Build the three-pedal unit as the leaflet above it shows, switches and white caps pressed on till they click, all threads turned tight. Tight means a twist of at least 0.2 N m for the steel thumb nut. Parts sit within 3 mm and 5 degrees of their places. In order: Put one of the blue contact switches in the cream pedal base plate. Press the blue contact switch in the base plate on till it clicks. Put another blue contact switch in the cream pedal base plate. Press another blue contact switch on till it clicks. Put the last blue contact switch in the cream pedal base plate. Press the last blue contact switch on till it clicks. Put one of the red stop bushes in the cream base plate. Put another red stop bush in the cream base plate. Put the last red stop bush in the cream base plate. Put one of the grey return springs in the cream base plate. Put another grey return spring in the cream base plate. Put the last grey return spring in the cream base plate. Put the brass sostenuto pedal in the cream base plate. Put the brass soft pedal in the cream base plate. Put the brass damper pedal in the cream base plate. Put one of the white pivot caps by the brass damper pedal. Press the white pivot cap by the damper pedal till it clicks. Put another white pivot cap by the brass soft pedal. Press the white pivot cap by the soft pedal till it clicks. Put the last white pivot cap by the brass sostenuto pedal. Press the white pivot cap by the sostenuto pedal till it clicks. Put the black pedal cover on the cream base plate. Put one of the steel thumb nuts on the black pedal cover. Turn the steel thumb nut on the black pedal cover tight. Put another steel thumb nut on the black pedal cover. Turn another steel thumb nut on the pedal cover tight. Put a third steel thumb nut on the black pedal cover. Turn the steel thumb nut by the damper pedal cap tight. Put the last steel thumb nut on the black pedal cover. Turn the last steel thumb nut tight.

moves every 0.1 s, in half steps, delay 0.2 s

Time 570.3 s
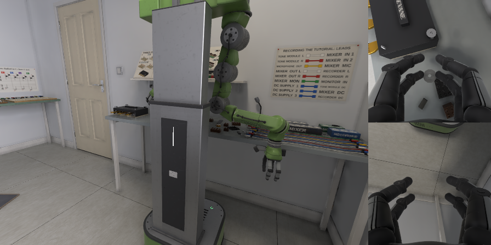C514 R610615442500600500523500597060t518462647i518538647m482538647r482462647e550535486 L426553621458581540568499573018t518517646i518483647m482482646r482519647e472523524

L398490468498474501500r500482494
L407492469498474501500
L419498473498478501500m500516495r500482493
L446510481498486501500r500482493
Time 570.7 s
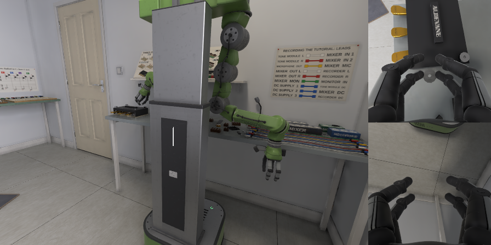C514 R610615442500600500523500597060t518462647i518538647m482538647r482462647e550535486 L404551614452582531553499585018t518517646i518483647m482482646r482519647e469522529

L472522490500492500500
L491522497m500517494
L499518498
L502508499
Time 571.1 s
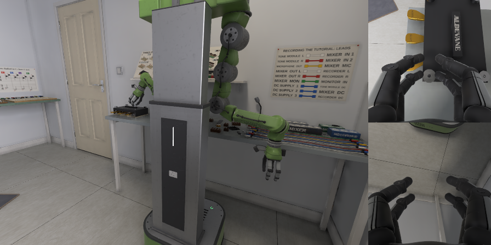C514 R610615442500600500523500597060t518462647i518538647m482538647r482462647e550535486 L394554611449582526545500590018t518517646i518483647m482481647r482518647e465522532

L502504499r500482493
Lm500518493
hold
hold
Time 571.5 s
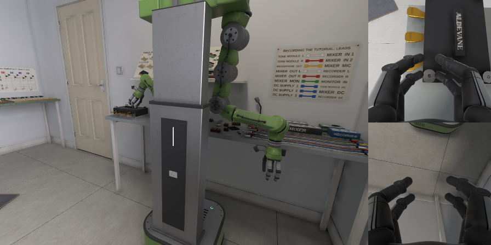C514 R610615442500600500523500597060t518462647i518538647m482538647r482462647e550535486 L394556611449582525544500590018t518517646i518483647m482481647r482518647e466523532

Lm500518493
L502498499
hold
Lm500519493
L502500499
hold
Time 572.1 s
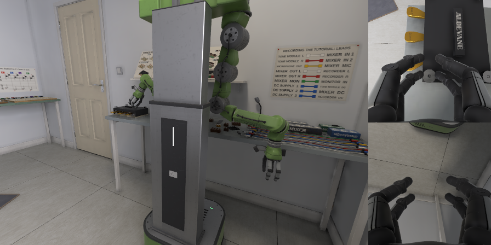C514 R610615442500600500523500597060t518462647i518538647m482538647r482462647e550535486 L394556611449582525544500590018t518517646i518483647m482482647r482518647e466523532

Lm500519492r500481492
hold
hold
L500500500
hold
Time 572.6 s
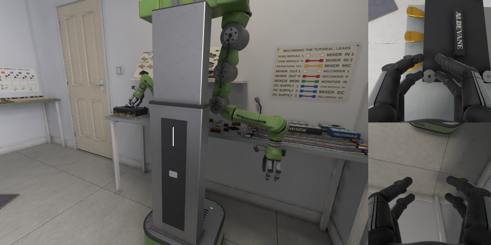C514 R610615442500600500523500597060t518462647i518538647m482538647r482462647e550535486 L394557611449582525544500590018t518517646i518483647m482482647r482518647e466523532

L500502500
L500504500
L502506499
L502506499m500519493
L500506500
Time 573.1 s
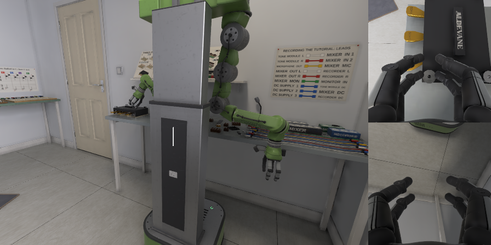C514 R610615442500600500523500597060t518462647i518538647m482538647r482462647e550535486 L394557611449582525544500590018t518517646i518483647m482482646r482518646e466523532

L500506500
L499510498m500510496r500491497
L499510498m500493503r500507504
L502506499m500490504r500510504
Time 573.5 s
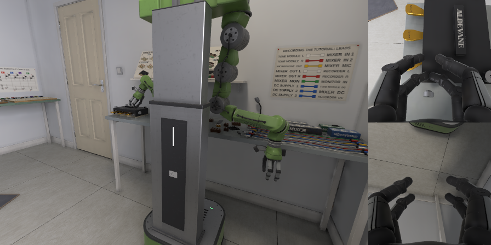C514 R610615442500600500523500597060t518462647i518538647m482538647r482462647e550535486 L394559611449582525544500590018t518517646i518483647m482494643r482506642e466524531

L502502499m500489504r500511504
hold
hold
Lt500504500i500496500m500495500r500505500
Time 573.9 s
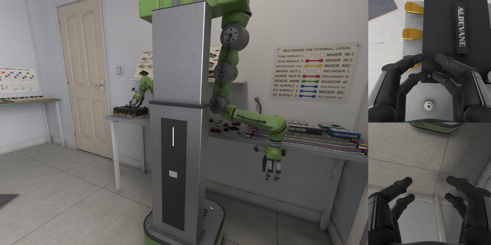C514 R610615442500600500523500597060t518462647i518538647m482538647r482462647e550535486 L394560611449582525544500590018t518517646i518483647m482486646r482514646e466524531

Lt500508500i500492500m500492500r500508500
hold
hold
hold
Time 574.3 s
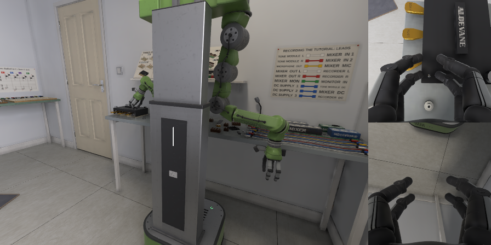C514 R610615442500600500523500597060t518462647i518538647m482538647r482462647e550535486 L394560611449582525544500590025t518521646i518480647m482480647r482520647e466524531

hold
L502500499499492498500
L503500498497470488500
L505502497493448476500
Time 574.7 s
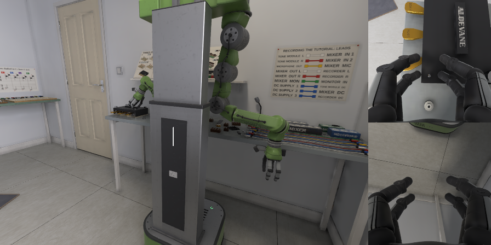C514 R610615442500600500523500597060t518462647i518538647m482538647r482462647e550535486 L394560611449582525544500590034t518525646i518475647m482475647r482525647e466524531

L508502497494432466500
L510502500497424461500
L511504502502420457500
L511504505508416456500
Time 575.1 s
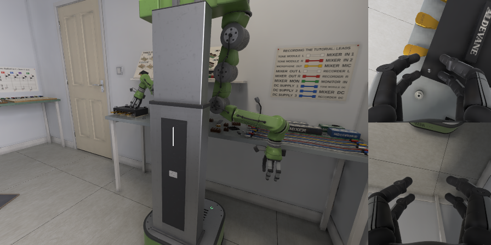C514 R610615442500600500523500597060t518462647i518538647m482538647r482462647e550535486 L396561610460592503505499600034t518525646i518475647m482475647r482525647e461520541

L510504508517410457500
L506502508521406464500
L501500509523404473500
L495498511520400484500
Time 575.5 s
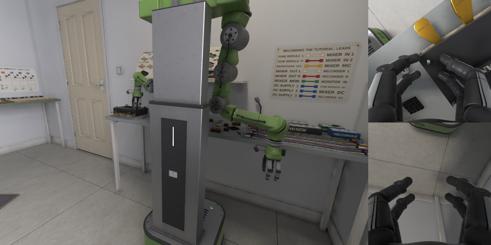C514 R610615442500600500523500597060t518462647i518538647m482538647r482462647e550535486 L399563611492600496443499582034t518525646i518475647m482475647r482525647e450514552

L491498508513396494500
L488498503504394499500
L486498500502394499500
L485498496500392500500
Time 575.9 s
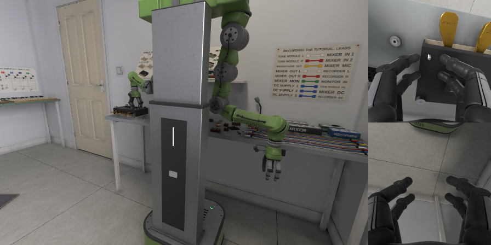C514 R610615442500600500523500597060t518462647i518538647m482538647r482462647e550535486 L398563614501600506402500521034t518525646i518475647m482475647r482525647e446516552

L486498493500392500500
L489498491501394502500
L489498488501394502500
L493500486500394500500
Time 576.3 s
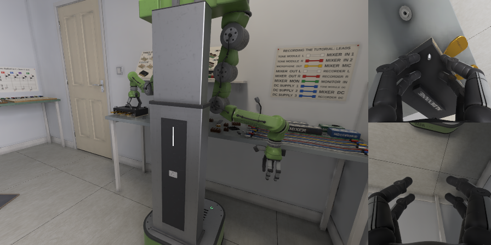C514 R610615442500600500523500597060t518462647i518538647m482538647r482462647e550535486 L394563613496600506417500445034t518525646i518475647m482475647r482525647e445519553

L495500486500396500500
L497498485500398500500
L500498486500402500500
L502498484500404500500
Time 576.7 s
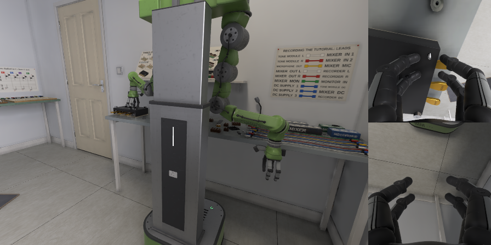C514 R610615442500600500523500597060t518462647i518538647m482538647r482462647e550535486 L393563610493600502480500402034t518525646i518475647m482475647r482525647e445520553

L505498487500410500500
L505498487500414500500
L508498490500420500500
L508500490500426500500
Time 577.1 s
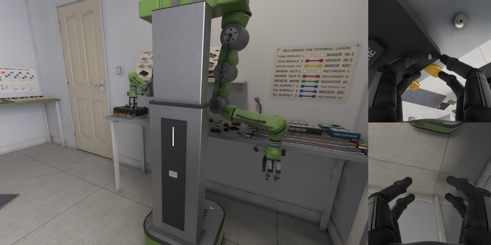C514 R610615442500600500523500597060t518462647i518538647m482538647r482462647e550535486 L393563607493600497540500408034t518525646i518475647m482475647r482525647e445521553

L509498492500432500500
L508498494500444500500t500497500i500504500m500504500r500496500
L505498497500470500500t500496500i500506500m500505500r500495500
Lt500496500m500505500r500495500
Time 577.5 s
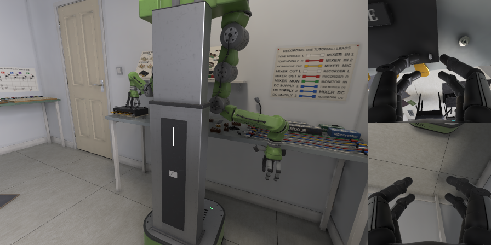C514 R610615442500600500523500597060t518462647i518538647m482538647r482462647e550535486 L395563605496600494586500449034t518525646i518475647m482475647r482525647e445522553

Lt500496501i500505500m500505500r500495500
L501498497500500500500t500496501r500496500
Lt500498500i500504499m500504499r500496499
Lt500491496i500514495m500514495r500486495
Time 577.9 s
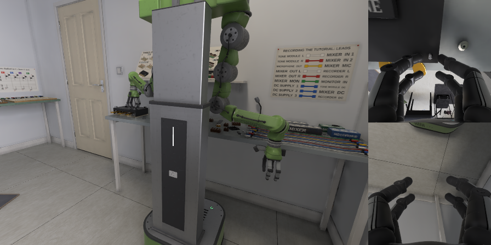C514 R610615442500600500523500597060t518462647i518538647m482538647r482462647e550535486 L395563605497600494590500456023t518520647i518481647m482481647r482519647e445522553

L500500500t500499500i500501500m500501500r500499500
Li500497501m500497501r500503501
L502498499
hold
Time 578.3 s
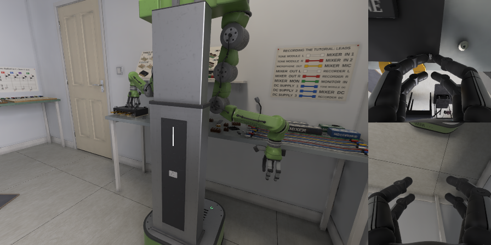C514 R610615442500600500523500597060t518462647i518538647m482538647r482462647e550535486 L395563605497600494590500456011t518515646i518488645m482488645r482512645e445522553

hold
L502490499
L502478499t500502499i500497500m500497500r500503500
L502468499500504500500t500508499i500492500m500492500r500508500
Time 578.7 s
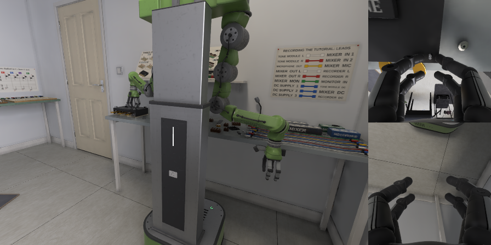C514 R610615442500600500523500597060t518462647i518538647m482538647r482462647e550535486 L395563605497600494590500456018t518517647i518483646m482483646r482517646e445522553

L504466499500512500500t500508500i500492500m500492500r500508500
Re499500498 L514476500500526500500e509478496
Re499500498 L523488501502540499500e517478489
L528494503502552499500e521488488
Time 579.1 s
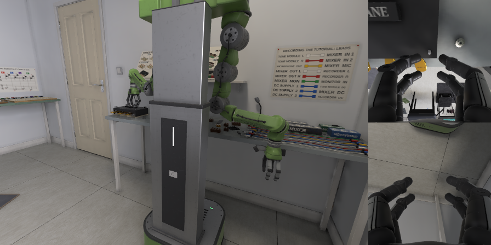C514 R610615442500600500523500597060t518462647i518538647m482538647r482462647e550535487 L396557606496600494587500450032t518524646i518476647m482476646r482524646e445519554

Re500498500 L532494505502562499500e521494488
L536494507500568500500
L539496507499570498500
L540494509501570497500
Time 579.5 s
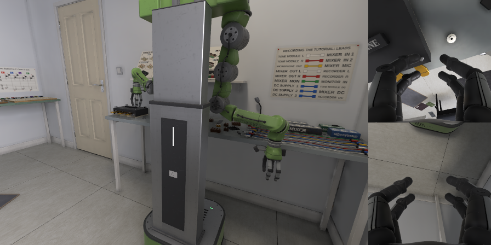C514 R610615442500600500523500597060t518462647i518538647m482538647r482462647e550535486 L402556607495600497560501420035t518525647i518475647m482475646r482525646e449516551

L542494508501570497500
L542494508501570497500
L542494508499570498500
L544494508499570498500
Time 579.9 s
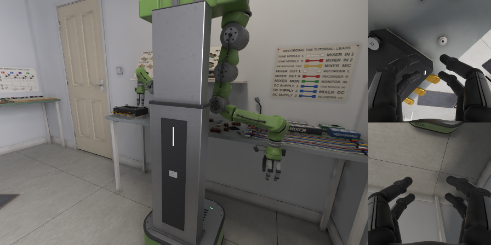C514 R610615442500600500523500597060t518462647i518538647m482538647r482462647e550535486 L410554609495600500511500401035t518525647i518475647m482475646r482525646e454516548

L547494509501570497500
L547494509501570497500
L549494508499570498500
L549496508499570498500
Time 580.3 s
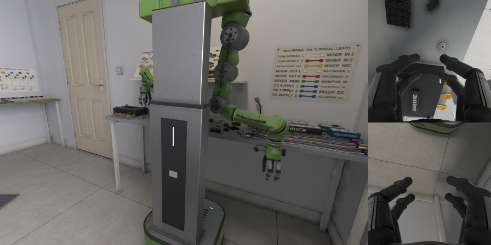C514 R610615442500600500523500597060t518462647i518538647m482538647r482462647e550535486 L420553611496600502459500409035t518525647i518475647m482475646r482525646e458515546

L551496507499570498500
L552494506499570498500
L553494503499570498500
Re500502500 L553494503499570498500e517482489
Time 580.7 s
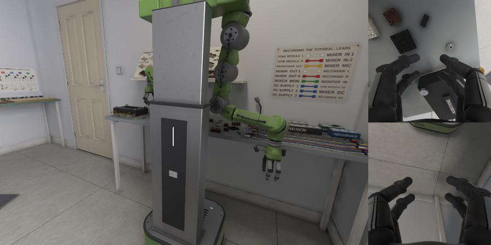C514 R610615442500600500523500597060t518462647i518538647m482538647r482462647e550535486 L431552612498600502419500441035t518525647i518475647m482475646r482525646e462513544

L553494503499570498500
L553494500497570499500
L555494499497570499500
L554496497499570498500
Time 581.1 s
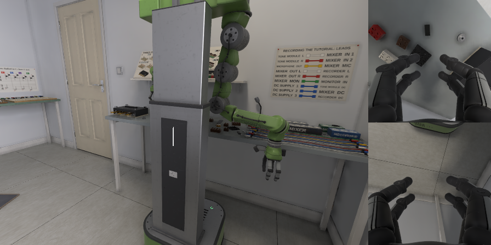C514 R610615442500600500523500597060t518462647i518538647m482538647r482462647e550535487 L443551613500600502400500490035t518525647i518475647m482475646r482525646e465510542

L553496496499570498500
L548494496500566500500
L545494496500558500500
L537496494500548500500
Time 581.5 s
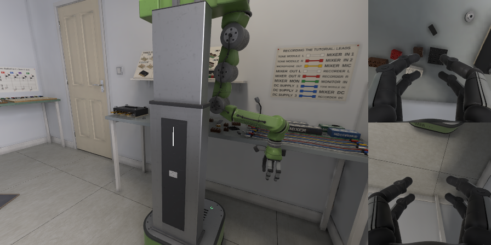C514 R610615442500600500523500597060t518462647i518538647m482538647r482462647e550535487 L454550612500600501409500541035t518525647i518475647m482475646r482525646e469507539

L525498495500536500500
L517498496499524498500
L511498498499514498500
L504500499500508500500
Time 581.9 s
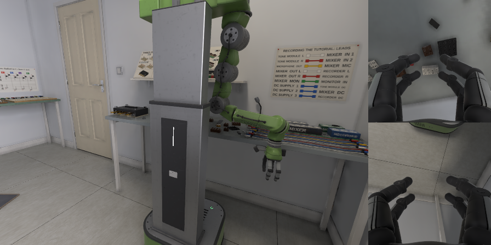C514 R610615442500600500523500597060t518462647i518538647m482538647r482462647e550535487 L461550612500600501427499569035t518525647i518475647m482475646r482525646e471506537

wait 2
L499498498
hold
B497504500
B491511500
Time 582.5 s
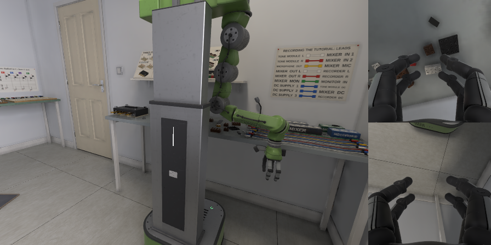C514 R610615442500600500523500597060t518462647i518538647m482538647r482462647e550535486 L462550612500600500431500572035t518525647i518475647m482475646r482525646e471505537

B484520500
B478528500
B473535500
B468540500
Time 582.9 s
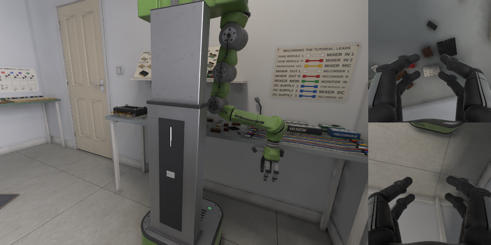C514 R606615441499600500523500597060t518462647i518538647m482538647r482462647e545535485 L458549610499600500431499572035t518525647i518475647m482475646r482525646e465505536

B464545500
B461549500
B459553500
B458554500
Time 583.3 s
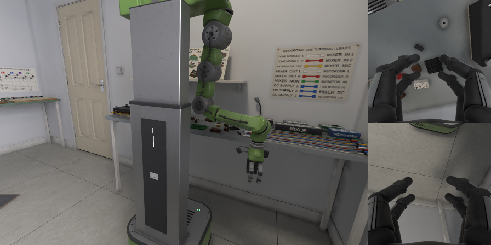C514 R587615437500600500523500597060t518462647i518538647m482538647r482462647e524535481 L439550606500600500431500572035t518525647i518475647m482475646r482525646e445505531

B458554500
B459553500
B460551500
B463547500
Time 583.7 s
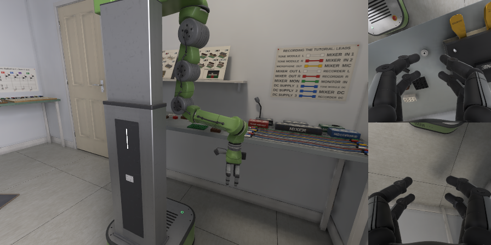C514 R555615430500600500523500597060t518462647i518538647m482538647r482462647e495535474 L407550599500600500431500572035t518525647i518475647m482475646r482525646e416505525

B466543500
B471537500
B476530500
B482523500
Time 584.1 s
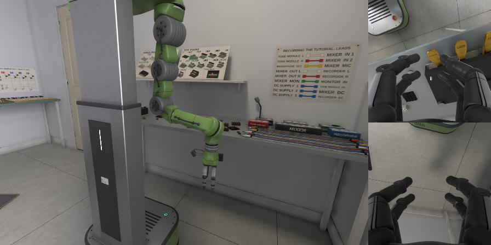C514 R530614424500600500523500597060t518462647i518538647m482538647r482462647e470535469 L381550594500600500431500572035t518525647i518475647m482475646r482525646e391505519

B488515500
B495507500
hold
hold
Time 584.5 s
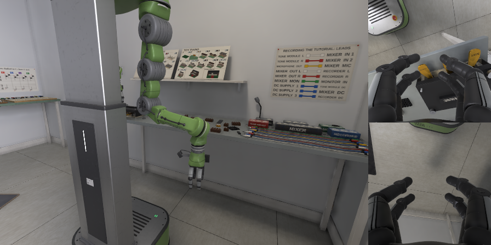C514 R516614421500600500523500597060t518462647i518538647m482538647r482462647e457535466 L368550591500600501431500572035t518525647i518475647m482475646r482525646e378505516

hold
hold
hold
hold
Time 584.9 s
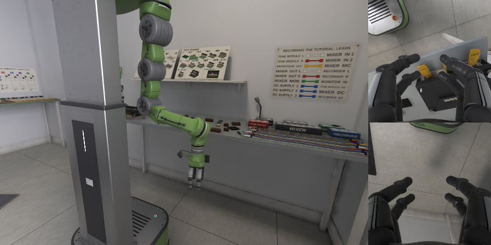C514 R517615422500600500523500597060t518462647i518538647m482538647r482462647e456535466 L369550591500600500431500572035t518525647i518475647m482475646r482525646e377505517

hold
hold
hold
Lt500505502i500495502m500495502r500505502
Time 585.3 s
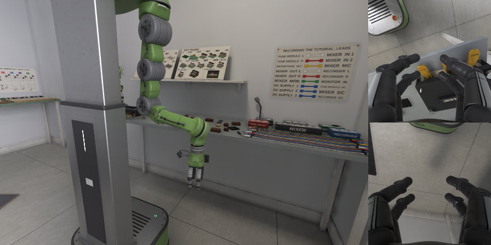C514 R516615421500600500523500597060t518462647i518538647m482538647r482462647e456535466 L368550591500600500431500572035t518525647i518475647m482475646r482525646e377505517

Lt500519504i500481504m500481504r500519504
Lt500532503i500464503m500464503r500536503
Lt500537499i500459498m500460499r500540499
Lt500530496i500469496m500469496r500531496
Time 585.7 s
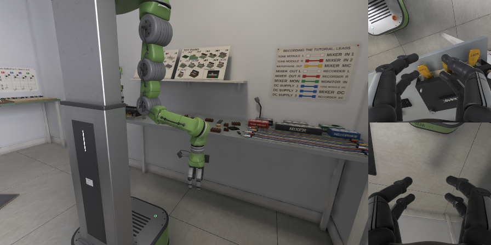C514 R517615422500600500523500597060t518462647i518538647m482538647r482462647e456535466 L368550591500600500431500572047t518532649i518469649m482469649r482531649e377505517

hold
Lt500508498
hold
hold
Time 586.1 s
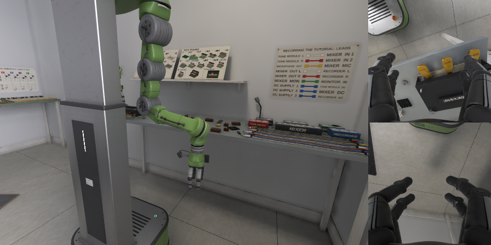C514 R516615421500600500523500597060t518462647i518538647m482538647r482462647e456535466 L368550591500600500431500572126t518572647i518428647m482428648r482572648e377505517

L502500499500504500500t500496500i500501500m500501500r500499500
L503500501500512500500t500489500i500507500m500507500r500493500
L508500504500522500500t500488500i500511500m500511500r500488500
L513502505500532500500t500490499i500510499m500511499r500489499
